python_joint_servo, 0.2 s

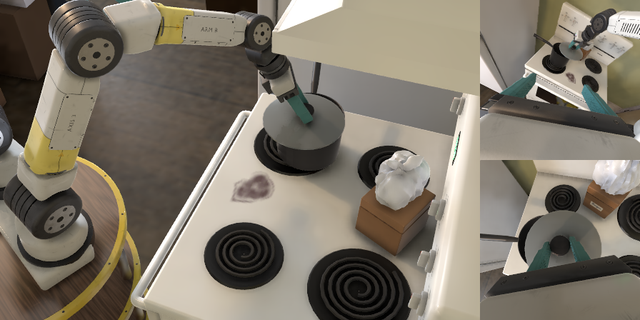R joints -4 19 -16 94 -23 42 38, 675 -341 205, 39 -28 -88, -58 -81 0, 46. L joints -11 -20 -13 120 40 55 113, 459 68 378, 46 -67 -59, -75 -64 15, 110. Camera -81 -1003 1082, 44 53 -72, 75 -66 -3
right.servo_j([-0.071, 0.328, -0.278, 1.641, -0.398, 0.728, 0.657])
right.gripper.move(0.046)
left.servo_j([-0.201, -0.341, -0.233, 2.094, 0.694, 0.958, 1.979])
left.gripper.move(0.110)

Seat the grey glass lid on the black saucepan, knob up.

right.servo_j([-0.074, 0.401, -0.258, 1.559, -0.380, 0.731, 0.649])
right.gripper.move(0.036)
left.servo_j([-0.201, -0.341, -0.234, 2.093, 0.694, 0.960, 1.979])
